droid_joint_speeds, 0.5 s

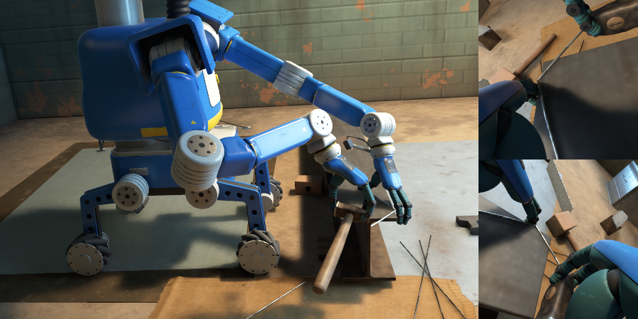R joints 15 60 -32 120 28 -82 68, 485 -298 229, -12 0 -99, 93 -35 -11, 56, tips 14 13 124, 24 78 125, -2 90 126. L joints 67 -6 -63 32 74 -53 -13, 576 -181 173, -24 10 -97, -51 83 21, 96, tips 16 37 105, 21 -130 107, 4 -130 108. Torso joints 20. Base. Camera 379 -1467 784, -12 94 -33, 99 10 -8

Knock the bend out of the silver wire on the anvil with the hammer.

[0.00, 0.00, 0.00, 0.00, 0.00, 0.00, 0.00, 0.57, 0.000, 0.000, 0.000, 0.000, 0.000, 0.000, 0.000, 0.000, 0.000, 0.00, -0.04, 0.01, -0.08, 0.02, 0.02, -0.05, 0.00, -0.002, -0.003, 0.002, 0.000, 0.000, 0.000, 0.000, 0.000, 0.000, 0.000, 0.000, 0.000, 0.000]
